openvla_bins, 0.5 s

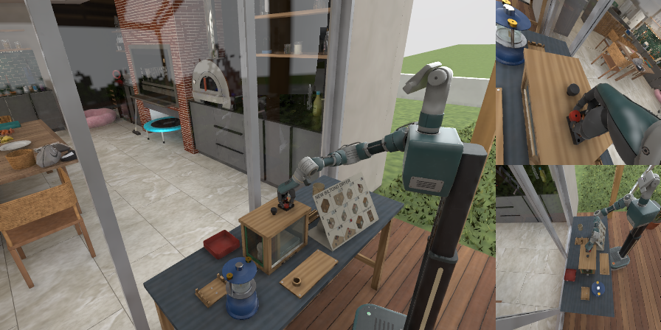R 186 194 1380, 6 90 43, -100 4 6, 10, tips 12 29 125, 19 61 126, 7 45 70, -10 42 62, -21 41 56. Base. Camera 1803, -5 -90 -43

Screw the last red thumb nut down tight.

128 128 128 128 128 128 49 126 116 130 128 140 130 128 128 128 128 128 128 128 128 128 128 128 128
